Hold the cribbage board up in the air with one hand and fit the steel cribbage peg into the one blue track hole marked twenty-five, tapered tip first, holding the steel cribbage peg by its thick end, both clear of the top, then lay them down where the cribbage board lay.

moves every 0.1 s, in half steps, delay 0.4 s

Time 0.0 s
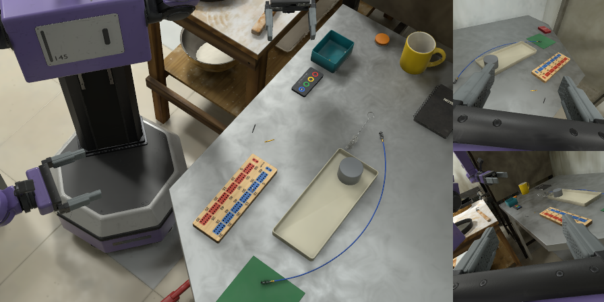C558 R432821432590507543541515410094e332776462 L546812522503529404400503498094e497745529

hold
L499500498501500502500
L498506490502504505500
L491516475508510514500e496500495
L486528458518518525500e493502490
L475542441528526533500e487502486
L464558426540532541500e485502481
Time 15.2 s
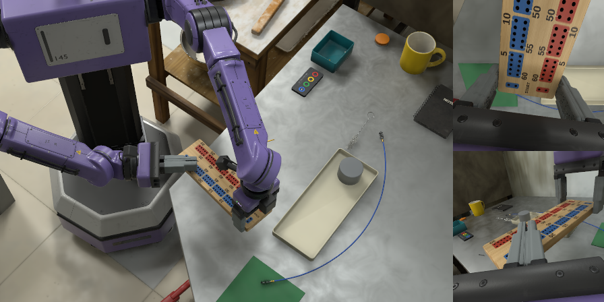C558 R489829443600500504504499400001e361790454 L521838415500600500574500567080e495773494

hold
R498498501
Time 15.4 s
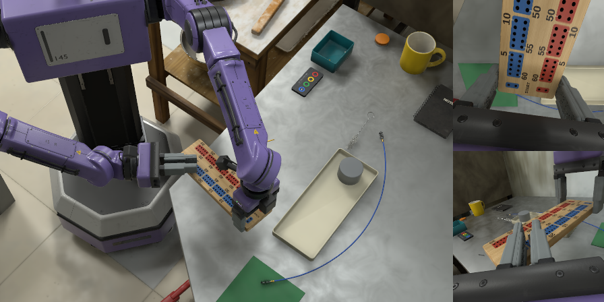C558 R489829443600500504504499400012e361790454 L521838415500600500574500567080e495773494

R490496502
R480494500
R465490500
R452486500e460478505
R438476499 L498500505501496502500
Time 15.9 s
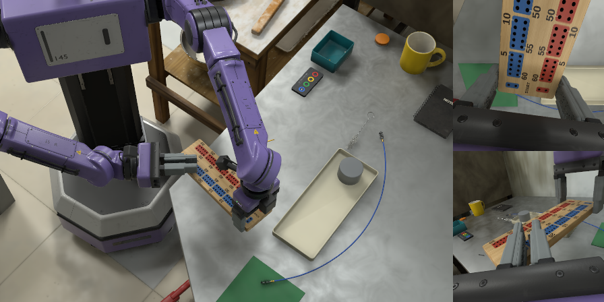C558 R489829443600500504504499400012e361790454 L521838415500600500574500567080e495773494

R429468499 L500500509501492502500
R425460499 L501502517501484502500
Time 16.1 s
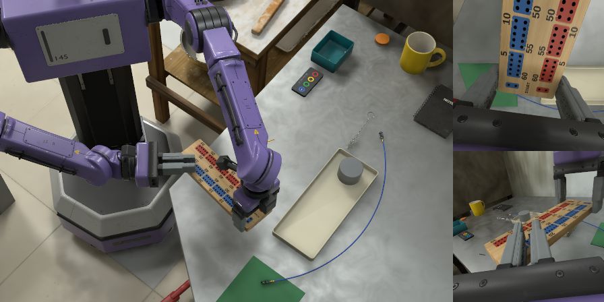C558 R487829443600500504504500400012e360789454 L521838415500600500574500567080e495773494

R428458500 L502504523500478500500
R436462500 L503506531502470499500
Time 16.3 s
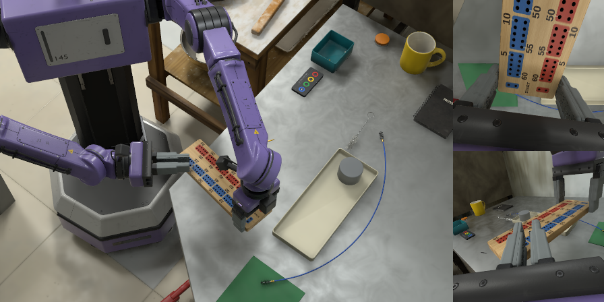C558 R482827443600500504504499400012e355787454 L521838415500600500574500568080e495773494

R450468501 L504508538503464501500
R468478501 L506510543503458501500
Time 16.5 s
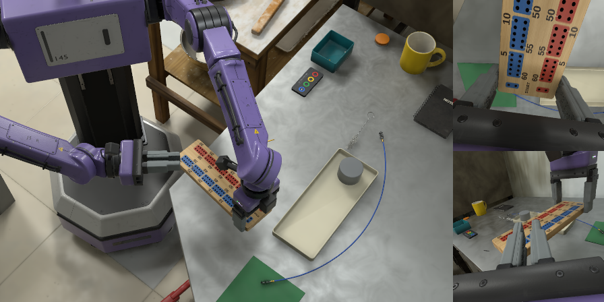C558 R478825442600500504504499400012e352785455 L521838415499600500572501569080e495772494

L507512545501454502500
L508512547501452502500
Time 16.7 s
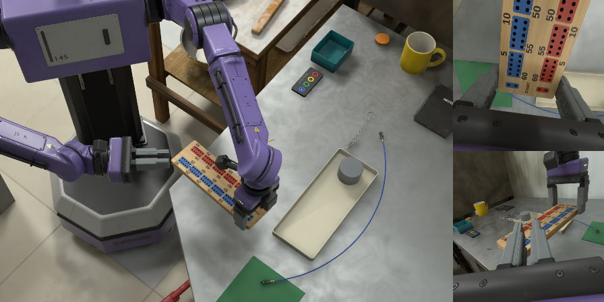C558 R471821442600500504504499400012e344782457 L522839417500600499566501575080e495769496

L506510548501452502500
L507510550503452501500
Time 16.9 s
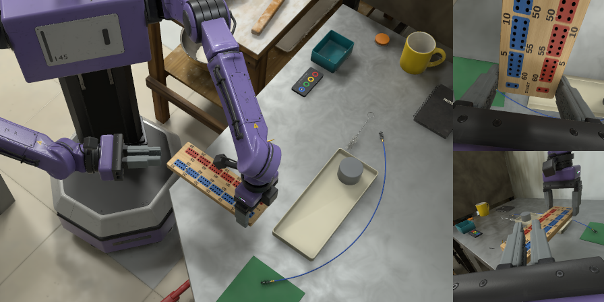C558 R468819442600500504504499400012e341780458 L522840420500600500558500582080e494767498

L507512550503450501500
R500500500 L507512550503450501500
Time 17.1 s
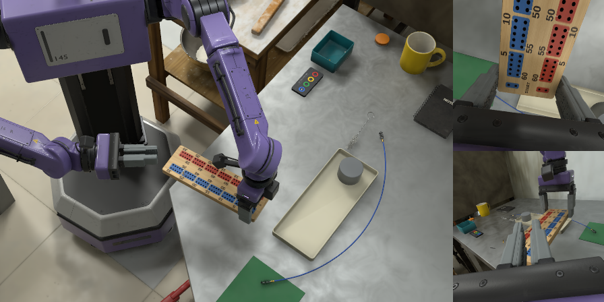C558 R467819442600500504504500400012e340780458 L522841423500600499549500587080e494765499

L507512550501450502500
L507512550501452502500
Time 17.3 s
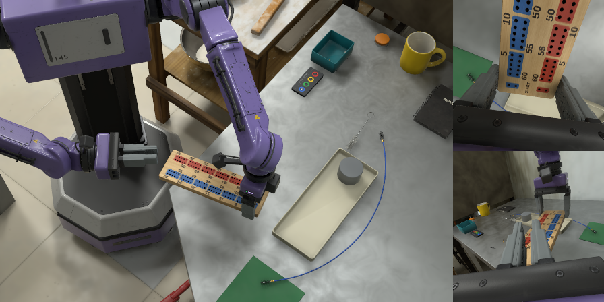C558 R467819442600500504504499400012e340780458 L523842428500600500534500594080e492761502

L507512550501450502500
L507512550501450502500
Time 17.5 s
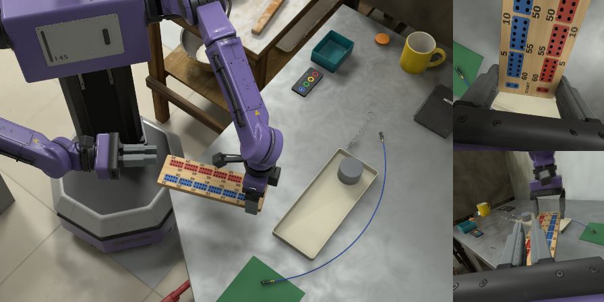C558 R467819442600500504504499400012e340780458 L524843430500600500524500597080e492760503

L506512548501450502500
L507512550503452501500
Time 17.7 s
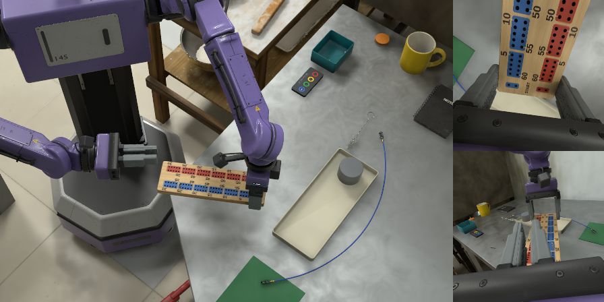C558 R467819442600500504504499400012e340780458 L524844434500600500511500599080e490758504

L506510548501452502500
L507512550501452502500
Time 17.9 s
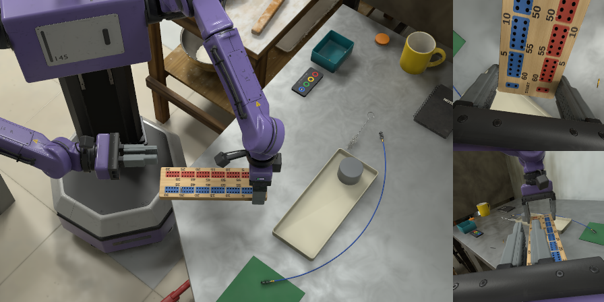C558 R467819442600500504504499400012e340780458 L525845438500600500497500600080e489756506

L506510548501450502500
L507512550501450502500
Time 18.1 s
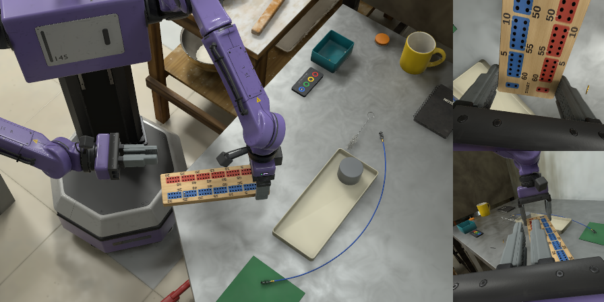C558 R467819442600500504504499400012e340780458 L525846442500600500484500599080e488755507

L506512548500450500500
L506512548500452500500
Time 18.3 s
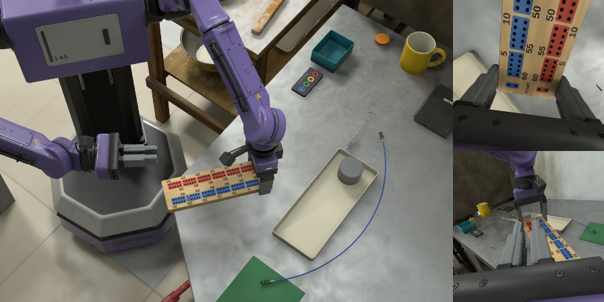C558 R467819442600500504504499400012e340780458 L526847445500600500471500596080e486753508

L506512548500452500500
L506518548501452502500
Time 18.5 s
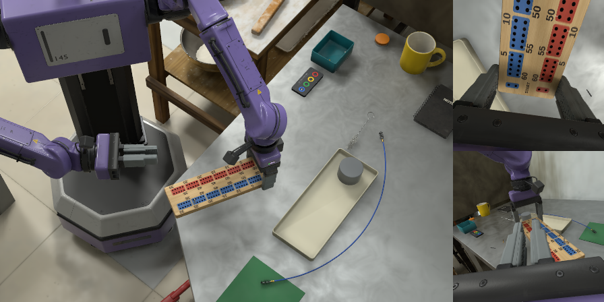C558 R467819442600500504504499400012e340780458 L526848449499600500458499591080e485752509

L506526543499456503500
L505546535498464501500
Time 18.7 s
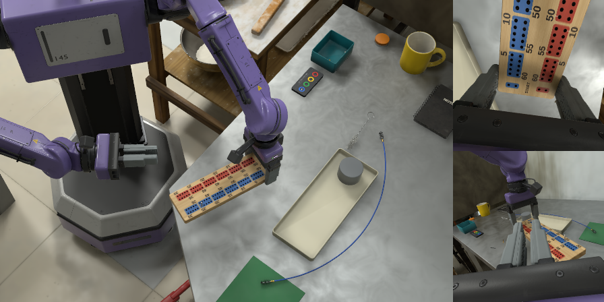C558 R467819442600500504504499400012e340780458 L527849453500600500446500584080e483751510

L503562525500474500500
L501570517500484500500
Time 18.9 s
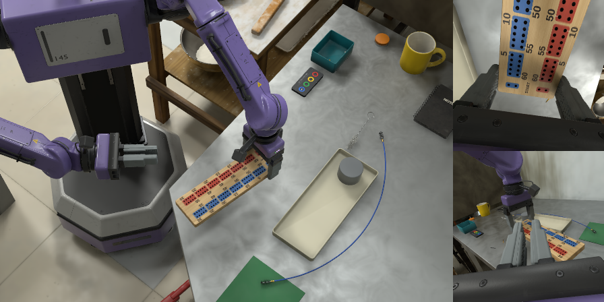C558 R467819442600500504504499400012e340780458 L527851457500600501433499574080e481750511

L501568508
L500556504
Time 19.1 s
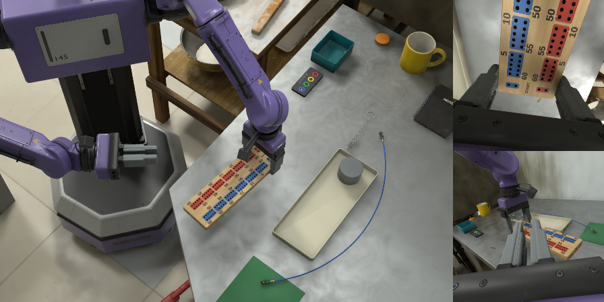C558 R467819442600500504504499400012e340780458 L528853460499600500427499568080e481750511

L499544503
L498530501
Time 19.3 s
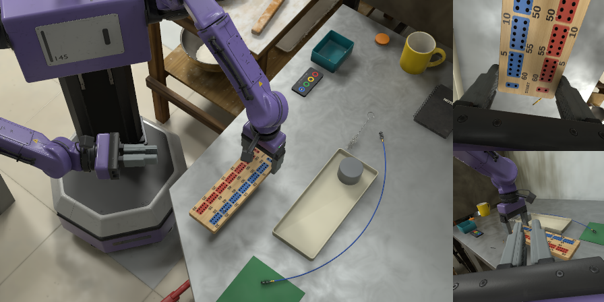C558 R467819442600500504504499400012e340780458 L528859462500600501421499562080e482752509

L498522501
L499514498
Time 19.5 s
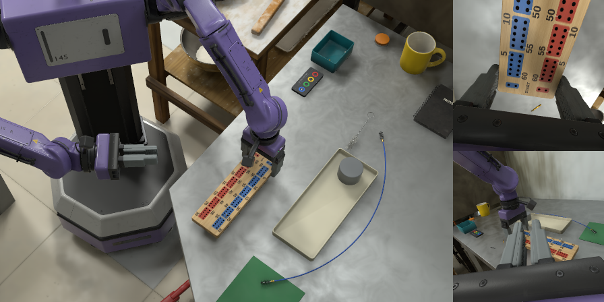C558 R467819442600500504504500400012e340780458 L528863462500600501421499561080e482753507

hold
L500504500498500501500
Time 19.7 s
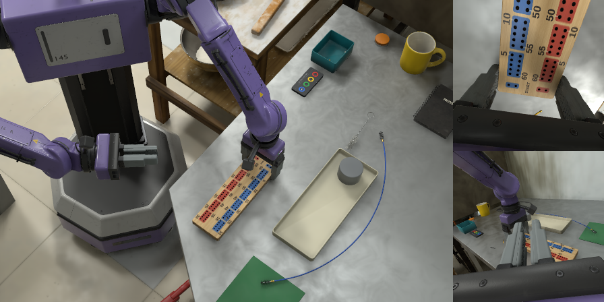C558 R467819442600500504504499400012e340780458 L528867463500600501421499561080e483754506

hold
hold
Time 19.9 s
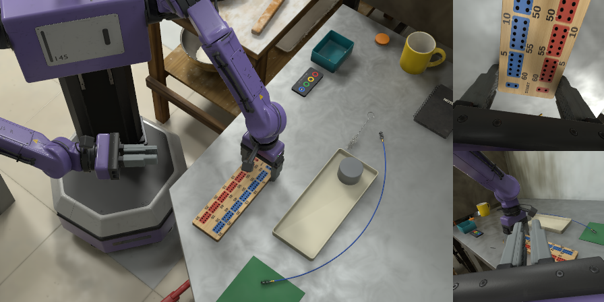C558 R467819442600500504504499400012e340780458 L528869463500600501421499561080e484756505

hold
R500500500500500500540 L500500500500500500510
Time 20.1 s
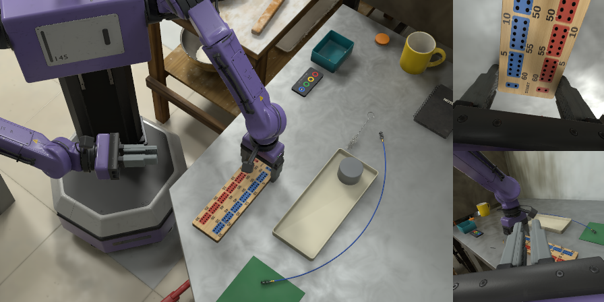C558 R467819442600500504504499400012e340780458 L528869462499600500421499561080e485756505

R500500500500500500540
R500500500500500500540
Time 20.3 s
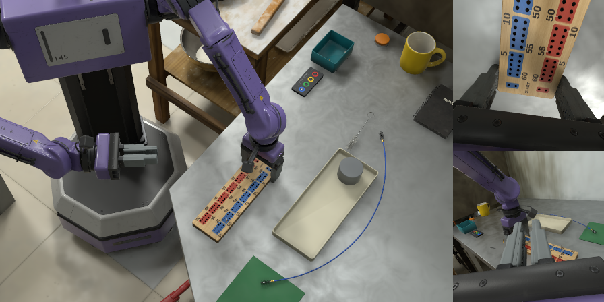C558 R467819442600500504504499400012e340780458 L528870463500600500421500561080e485756505

R500500500500500500539
hold
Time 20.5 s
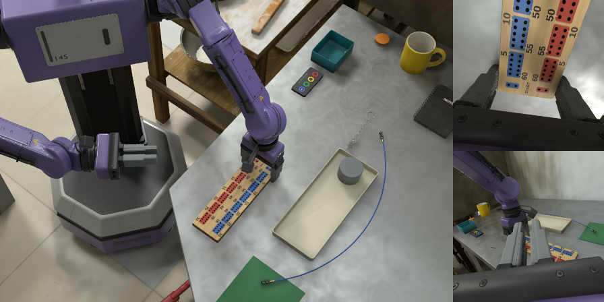C558 R467819442600500504504499400012e340780458 L528870463500600500421500561080e485756505

hold
L500498500
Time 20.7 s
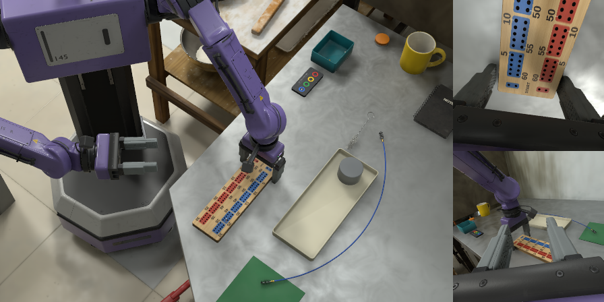C558 R467819442600500504504499400061e340780458 L528870463500600500421500561090e485756505

L500490500
L500478500
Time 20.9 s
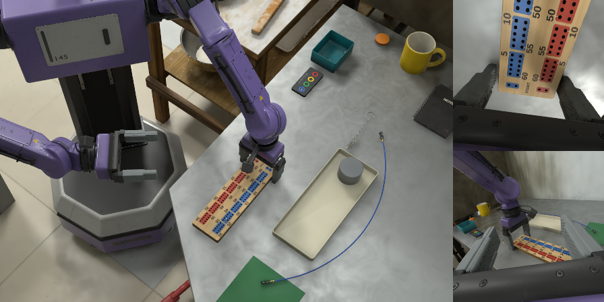C558 R467819442600500504504499400090e340780458 L528870463500600500421500561090e485756505

L500460500
L498446501
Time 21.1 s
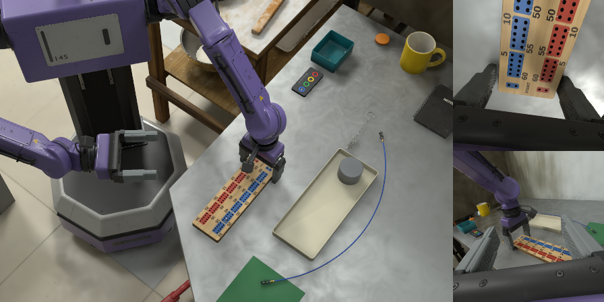C558 R467819442600500504504499400090e340780458 L528870463500600500421500561090e485756505

L498428501
L500416500
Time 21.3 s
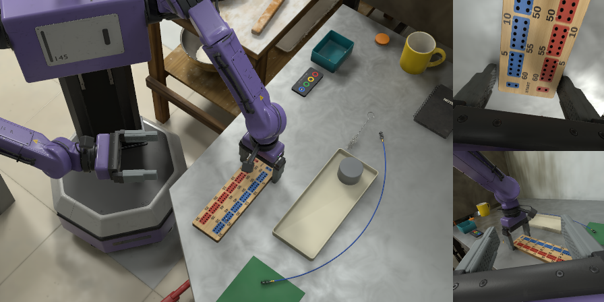C558 R467819442600500504504499400090e340780458 L528868463500600500421500561090e484755505

L500418500
L500430500
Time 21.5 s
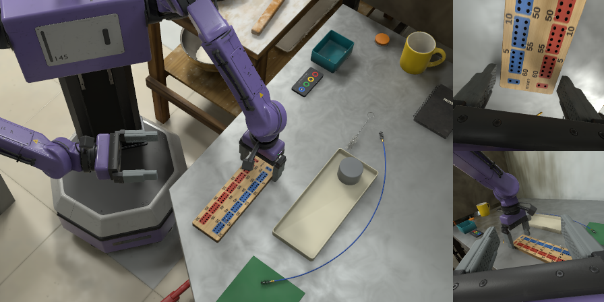C558 R467819442600500504504499400090e340780458 L528866463500600500421500561090e484755506

L500456500
L500476500
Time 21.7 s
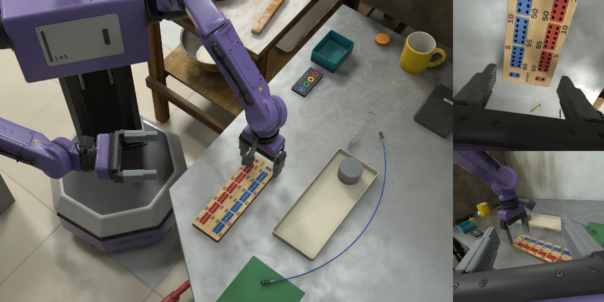C558 R467819442600500504504499400090e340780458 L528860463500600500421500561090e482753508

hold
hold
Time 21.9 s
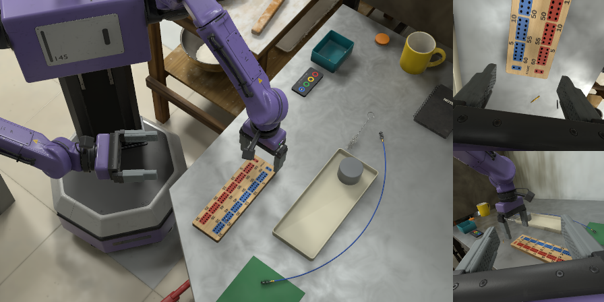C558 R467819442600500504504499400090e340780458 L528852463500600500421500561090e480749512

hold
hold
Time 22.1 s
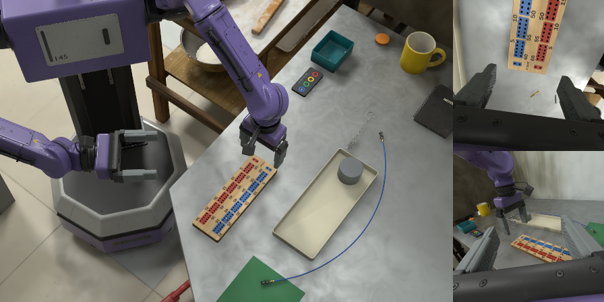C558 R467819442600500504504499400090e340780458 L528850463500600500421500561090e479749512

hold
hold
